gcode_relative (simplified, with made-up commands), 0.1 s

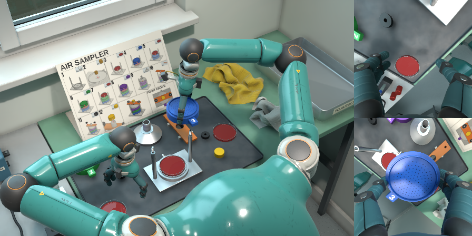R 493 -136 211, 8 8 -99, 76 -65 0, 100, tips 0 -60 146, 12 57 147, -12 57 147. L 392 133 86, 8 1 -100, -84 -53 -8, 97, tips 0 58 145, 12 -57 147, -12 -57 147. Base. Camera -433 431 1222, 62 -36 -70, -52 -85 -1

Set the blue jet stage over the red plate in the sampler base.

T1 G91 G1 X-13.0 Y16.2 Z10.2 A0.0 B0.0 C0.0 S85.4
T2 G91 G1 X-3.0 Y14.6 Z-7.7 A1.7 B2.4 C-0.6 S97.4
